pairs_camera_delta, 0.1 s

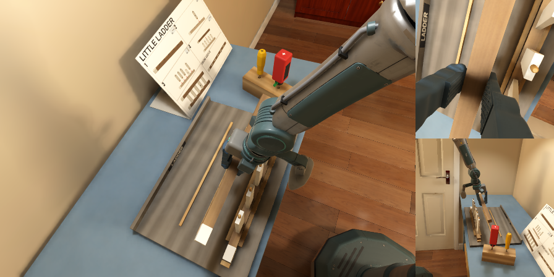R 82 78 677, -15 40 90, 89 45 -5, 25. Base. Camera 800, -11 -51 -85

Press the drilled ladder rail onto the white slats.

position x=+3 y=-3 z=-7 rotation rx=+2.2 ry=-6.2 rz=+4.0 grip=-11
